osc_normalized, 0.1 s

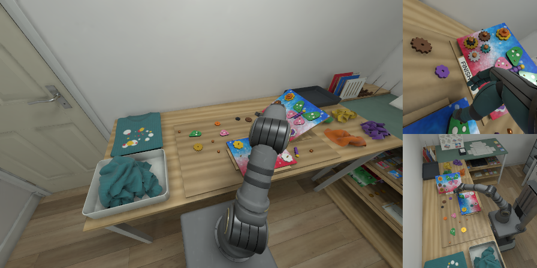R 474 -392 72, 0 0 -100, 52 -86 0, 53, tips 13 6 104, 18 72 105, 3 72 106. Base. Camera 18 138 622, 67 -17 -72, -25 -97 0

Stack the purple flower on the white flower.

[0.117, -0.002, -0.026, 0.000, 0.000, 0.000, -0.32, 0.000, 0.000, 0.000, 0.000, 0.000, 0.000, 0.000, 0.000, 0.000, 0.000, 0.000, 0.000]
